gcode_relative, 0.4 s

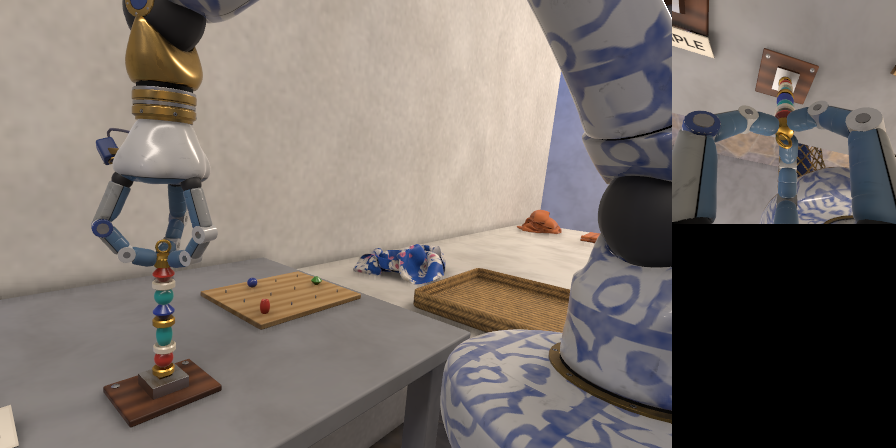R 371 389 147, 0 1 -100, -4 -100 -1, 13, tips 0 -14 131, 15 3 132, -10 11 132. Base. Camera -72 486 272, 80 -58 -16, -57 -82 7

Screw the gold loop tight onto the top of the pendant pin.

G91 G1 X0.0 Y0.1 Z0.3 A0.0 B0.0 C0.0 S18.1
M100 (thumb) 0.0 -10.0 4.5
M100 (index) 16.7 3.4 9.2
M100 (middle) -10.8 12.4 8.6
